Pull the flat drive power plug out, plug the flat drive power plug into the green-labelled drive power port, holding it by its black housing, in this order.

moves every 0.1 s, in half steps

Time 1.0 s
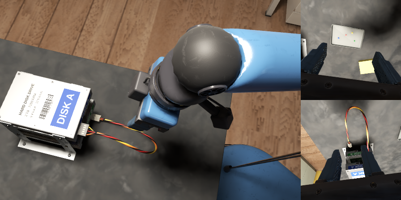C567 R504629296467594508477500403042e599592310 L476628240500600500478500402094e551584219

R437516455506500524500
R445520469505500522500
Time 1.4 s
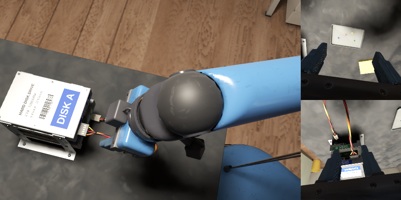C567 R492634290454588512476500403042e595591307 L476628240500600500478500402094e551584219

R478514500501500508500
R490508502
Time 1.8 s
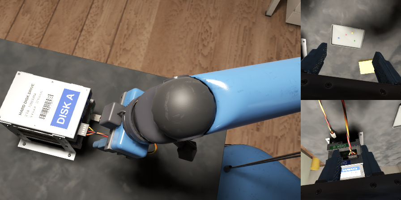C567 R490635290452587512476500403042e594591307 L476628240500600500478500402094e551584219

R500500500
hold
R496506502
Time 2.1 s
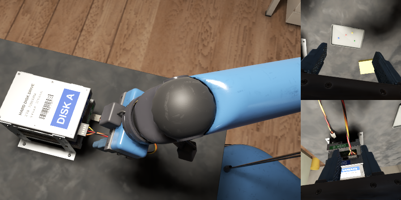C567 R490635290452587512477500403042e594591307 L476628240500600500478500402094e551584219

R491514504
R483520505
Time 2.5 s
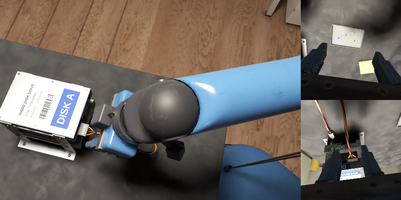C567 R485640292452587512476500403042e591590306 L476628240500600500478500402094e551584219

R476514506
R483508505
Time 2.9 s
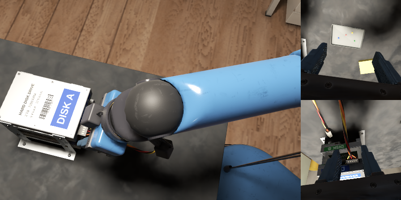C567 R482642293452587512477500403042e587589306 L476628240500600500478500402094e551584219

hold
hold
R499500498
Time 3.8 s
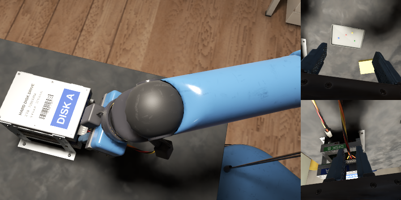C567 R482642293452587512476500403023e587589306 L476628240500600500478500402094e551584219

hold
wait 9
R508498499
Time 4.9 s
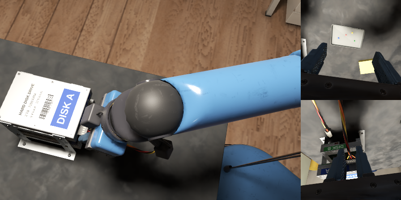C567 R482642293452587512476500403023e587589306 L476628240500600500478500402094e551584219

R516498496
R524498494
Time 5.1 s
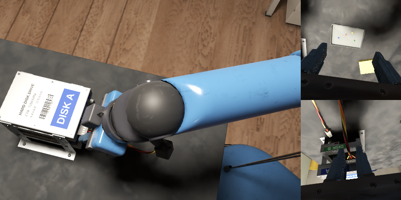C567 R482642293451586512476500403023e588589306 L475628240500600500478500402094e551584219

R530498494
R530504494
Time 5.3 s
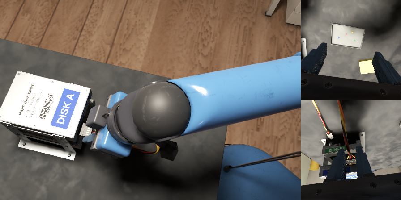C567 R485642292451587512476500403023e591590306 L475628240500600500478500402094e551584219

R519512494
R507528497
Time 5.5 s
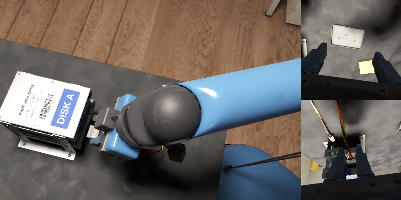C567 R487643291451586512476500403023e592590307 L476627240500600500478500402094e551584219

R498544501
R494548502
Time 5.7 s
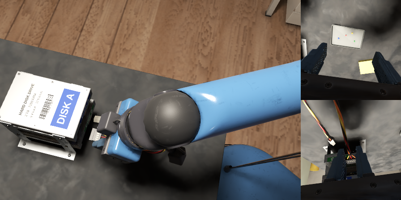C567 R487648291452587512476501403023e592590306 L476628240500600500478500402094e551584219

R493544503
R492532501
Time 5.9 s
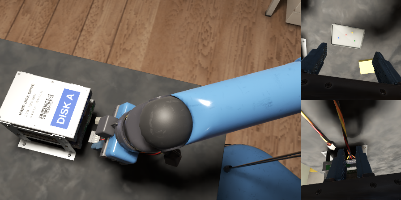C567 R486653292452587512476501403023e591590306 L475628240500600500478500402094e551584219

R492518501
R492508501
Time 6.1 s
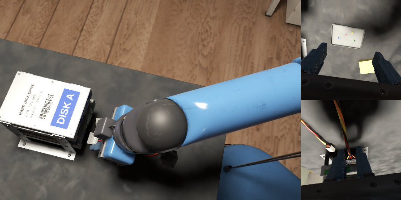C567 R485656292452587512476500403023e589589306 L476628240500600500478500402094e551584219

R492502501
hold
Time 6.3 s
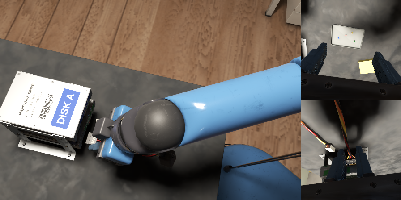C567 R484656292452587512476500403023e588589306 L476628240500600500478500402094e551584219

hold
hold
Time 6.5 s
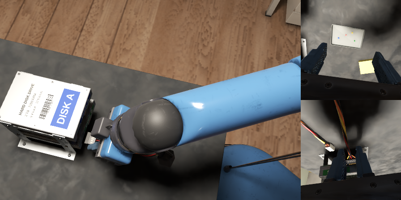C567 R484656292452587512476500403023e588589306 L475628240500600500478500402094e551584219

hold
hold
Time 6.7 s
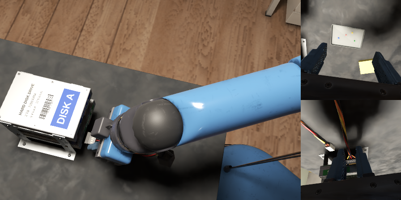C567 R484656292452587512476500403023e588589306 L476628240500600500478500402094e551584219

hold
R496500502
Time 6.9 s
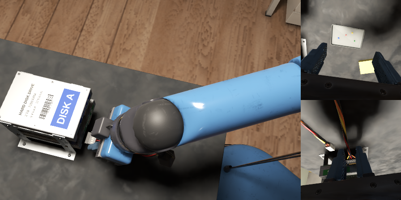C567 R484656292452587512476500403023e588589306 L476628240500600500478500402094e551584219

R493500503
R490500502
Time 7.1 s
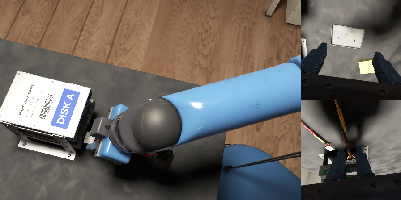C567 R483656292452587512477500403023e587589306 L476628240500600500478500402094e551584219

R490498502
R486498504
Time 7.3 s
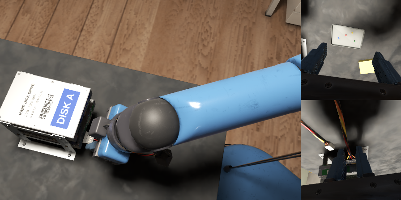C567 R483656292452587512476501403023e587588306 L476627240500600500478500402094e551584219

R478498505499500503500
R473496507500500504500
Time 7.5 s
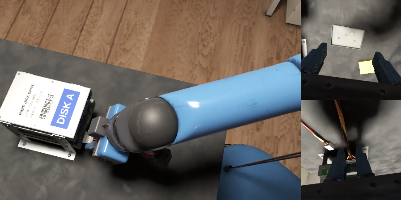C567 R483656292452587512477500403023e586588305 L476627239500600500478500402094e551584219

R470496506
R470496506
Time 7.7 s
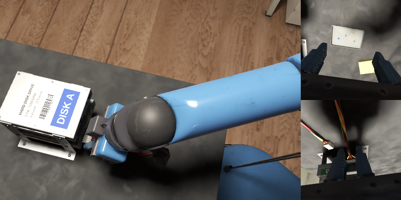C567 R482656293452587512477500403023e584588305 L476627239500600500478500402094e552584219

hold
R476496506501500506500
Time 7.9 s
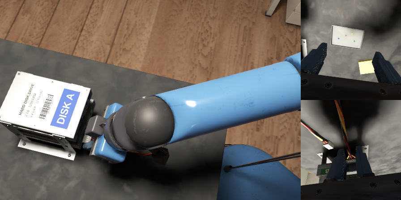C567 R482656293452587512477500403023e584588305 L476627239500600500478500402094e552584219

hold
hold
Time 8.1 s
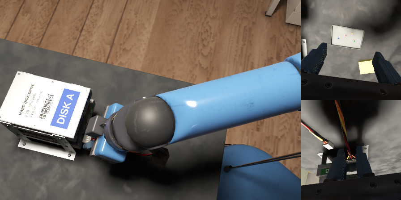C567 R482656293452587512477500403023e585588305 L476627239500600500478500402094e551584219

R484496503500500504500
R492498501499500503500
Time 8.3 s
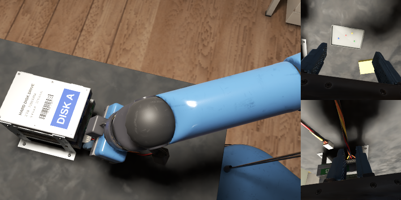C567 R482656293452587512477500403023e585588305 L476627239500600500478500402094e551584219

R498498501
R504498498
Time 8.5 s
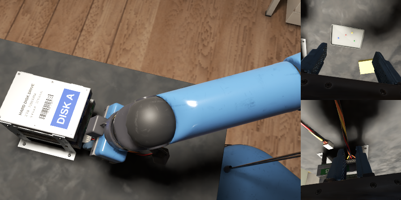C567 R482656293451587511477500403023e586588305 L475628240500600500478500402094e551584219

R505498496500500500500
hold
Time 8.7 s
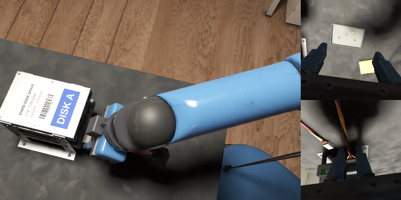C567 R482656293452587511477500403023e586588306 L475628240500600500478500402094e551584219

hold
hold
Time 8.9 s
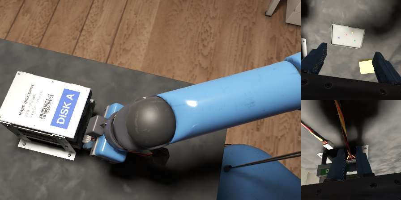C567 R482656293452587512477500403023e586588306 L475628240500600500478500402094e551584219

R502498499500500500519
hold
R502498499
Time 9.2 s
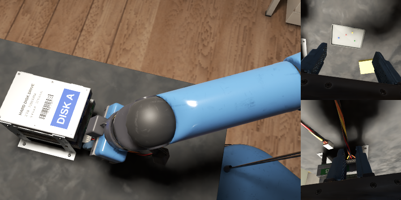C567 R482656293452587512477500403023e586588306 L475628240500600500478500402094e551584219

hold
hold
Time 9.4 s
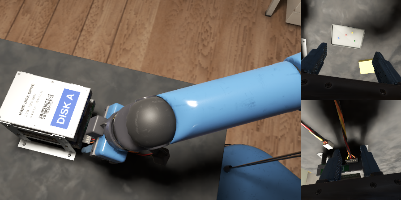C567 R482656292452587511477500403042e586588306 L476628240500600500478500402094e551584219

hold
hold
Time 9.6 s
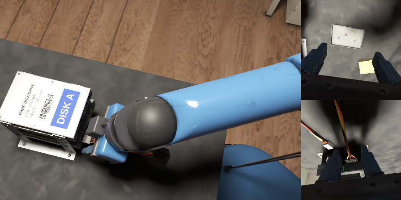C567 R482656292452587511477500403042e586588306 L476628240500600500478500402094e551584219

hold
hold
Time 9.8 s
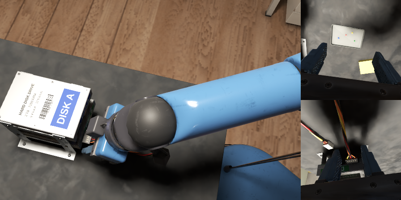C567 R482656292452587511477500403042e586588306 L476628240500600500478500402094e551584219

R514488498
R530474494
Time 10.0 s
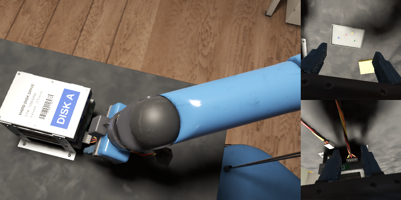C567 R484654292452587511477500403042e587589306 L475628240500600500478500402094e551584219

R544454490
R553434486
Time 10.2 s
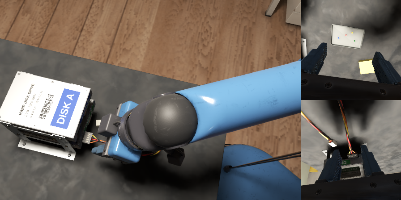C567 R489648291452587511477500403042e593590307 L476628240500600500478500402094e551584219

R555424487
R552426489
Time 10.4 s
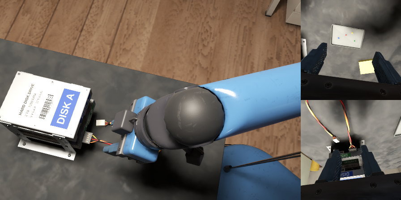C567 R495640289451587511477500403042e599592308 L476628240500600500478500402094e551584219

R537442491
R524460494
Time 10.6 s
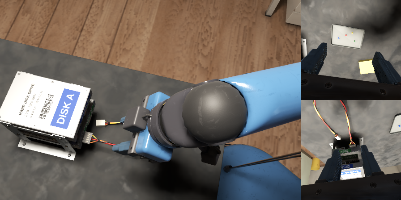C567 R499634289451587511477500403042e602592309 L476628240500600500478500402094e551584219

R509480496
R502494499
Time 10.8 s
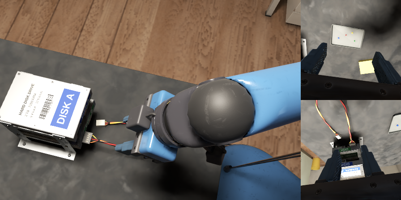C567 R500632288452587511477500403042e603592309 L476628240500600500478500402094e551584219

hold
hold
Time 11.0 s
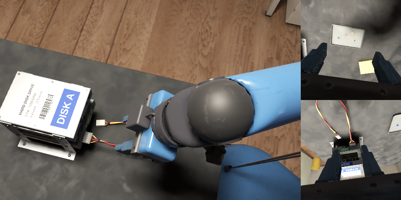C567 R500632288452587511477500403042e603592309 L476628240500600500478500402094e551584219

hold
hold
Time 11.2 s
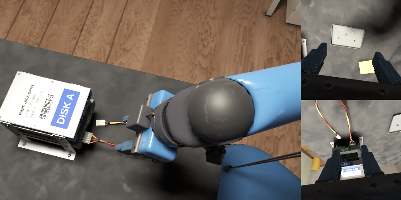C567 R500632288452587512477500403042e603592309 L476628240500600500478500402094e551584219

hold
hold
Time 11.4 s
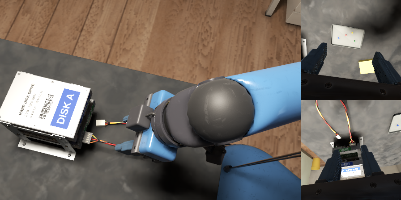C567 R500632288452587512477500403042e603592309 L476628240500600500478500402094e551584219

hold
hold
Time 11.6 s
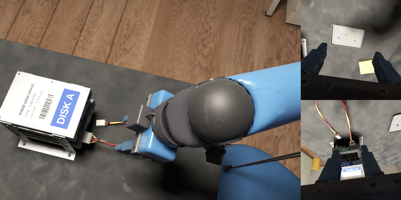C567 R500632288452587512477500403042e603592309 L476628240500600500478500402094e551584219

done
